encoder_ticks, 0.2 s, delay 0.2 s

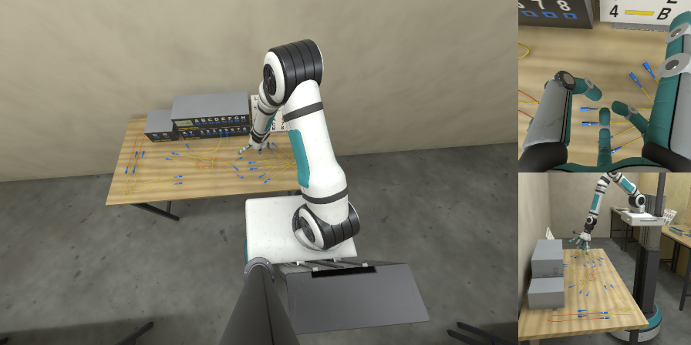R joints -19 46 117 -120 6 -82, 564 145 102, 35 2 -93, -72 -63 -29, 23, tips 0 -20 131, 111 -36 130, 11 15 132, -11 15 132, -111 -36 130. Torso joints 867. Base. Camera 3 182 950, 41 -3 -91, -8 -100 0
1836,2566,3383,682,2119,1120,23,0,-20,131,111,-36,130,11,15,132,-11,15,132,-111,-36,130,867,0,0,2048

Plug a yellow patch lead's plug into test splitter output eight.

1927,2578,3365,723,2016,978,24,0,-19,132,112,-37,129,12,16,133,-12,16,133,-113,-36,129,867,0,0,2048
